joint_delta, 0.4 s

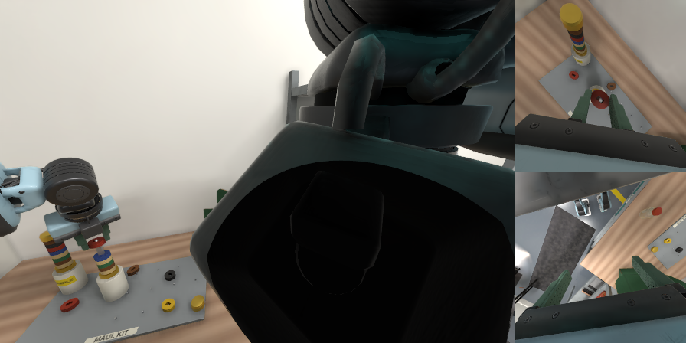R joints 144 9 -68 102 -55 107 -75, 299 13 373, 0 0 -100, 0 100 0, 110. L joints 47 106 -15 120 82 -90 -83, 379 554 203, 14 39 -91, 95 -31 1, 32. Torso joints 415. Base. Camera 196 34 523, 88 34 -34, 36 -93 0

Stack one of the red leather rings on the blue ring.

L497492454513468536523488
